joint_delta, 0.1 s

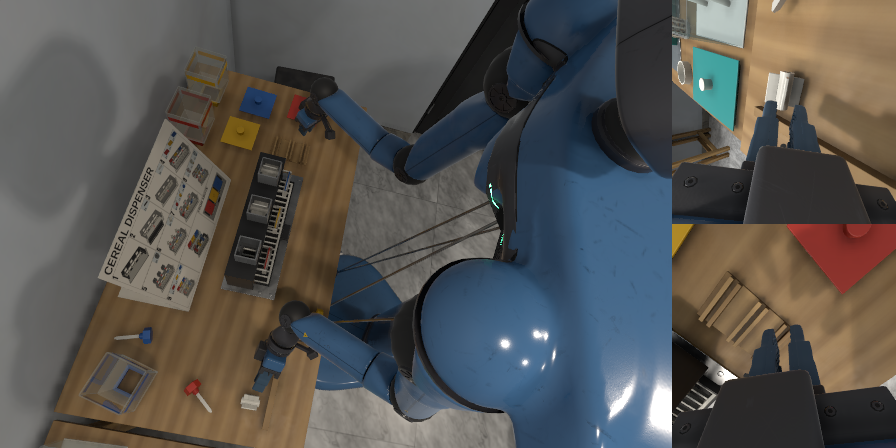R joints 24 4 82 0 -76 -1, 461 -382 91, 16 -7 -98, -39 -92 0, 14. L joints -12 -25 91 -46 -81 36, 240 344 67, 2 72 -69, 18 -68 -71, 15. Torso joints 805. Base. Camera 249 336 1179, -1 -39 -92, -90 -40 18

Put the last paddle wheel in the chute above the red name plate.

R500500501500500500500 L504499498498508501500 B500500500
